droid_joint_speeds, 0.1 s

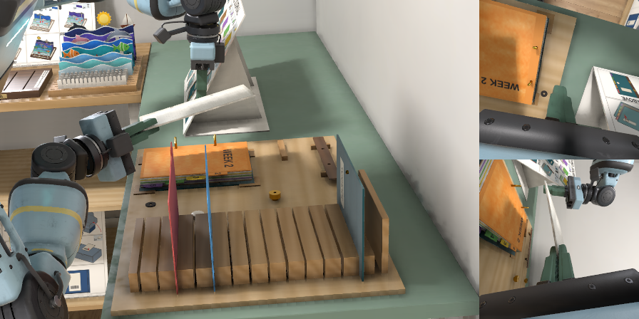R joints 50 16 -83 124 126 48 -37, 343 130 151, 71 70 6, -22 15 96, 2. L joints 106 71 -83 112 88 -91 41, 435 379 119, -9 0 -100, 0 100 0, 0. Torso joints 373. Base. Camera 446 -1199 628, 4 92 -38, 100 -6 -5

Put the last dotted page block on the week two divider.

[-0.44, -0.55, 0.04, -0.68, -0.24, 0.17, 0.44, 1.00, 0.00, 0.00, 0.00, -0.01, 0.00, 0.00, 0.00, 1.00, 0.000, 0.000, 0.000, 0.00]
